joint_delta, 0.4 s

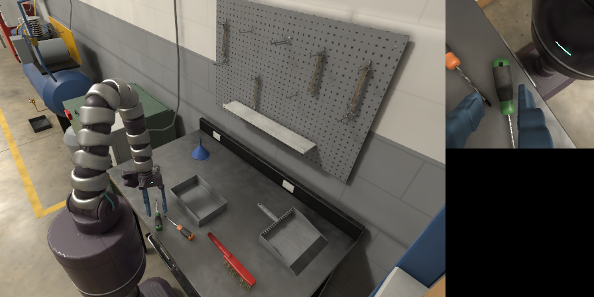R joints -32 12 -4 36 -12 6 -18, 244 55 61, -19 -34 -92, -90 43 3, 55. Torso joints 341. Camera -38 -758 1083, 52 59 -62, 76 -65 2

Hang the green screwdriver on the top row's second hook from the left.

R506501500500496499497493
